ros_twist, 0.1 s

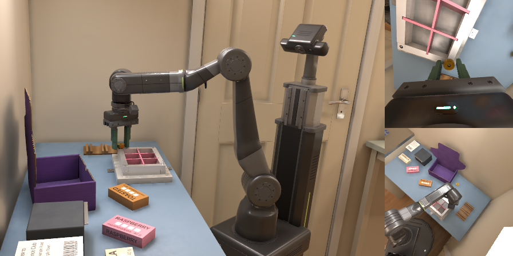R 388 -370 63, 0 0 -100, 100 -6 0, 36. Base. Camera 1125 685 487, -69 -67 -26, -71 70 7

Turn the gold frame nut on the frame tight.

twist: {linear: {x: 0.000, y: 0.000, z: 0.000}, angular: {x: 0.03, y: 0.03, z: 0.61}}
gripper: {position: 0.036}
cmd_vel: {linear: {x: 0.000, y: 0.000}, angular: {z: 0.00}}
